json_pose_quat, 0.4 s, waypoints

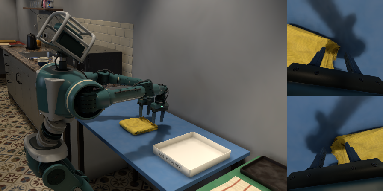R 596 -90 857, -7 1 -100, -100 3 7, 56. L 596 48 855, -8 2 -100, 100 4 -8, 57. Base. Camera -413 -1198 1507, 59 74 -31, 79 -61 5
{"right": {"position": [0.596, -0.090, 0.857], "rotation": [0.024, 0.696, -0.717, -0.027], "gripper": 0.056}, "left": {"position": [0.596, 0.048, 0.855], "rotation": [0.034, -0.694, -0.719, 0.022], "gripper": 0.057}, "base": [0.000, 0.000, 0.000]}

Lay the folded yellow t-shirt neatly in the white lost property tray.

{"right": {"position": [0.596, -0.090, 0.825], "rotation": [0.035, 0.698, -0.714, -0.035]}, "left": {"position": [0.596, 0.049, 0.824], "rotation": [0.042, -0.693, -0.719, 0.031]}}
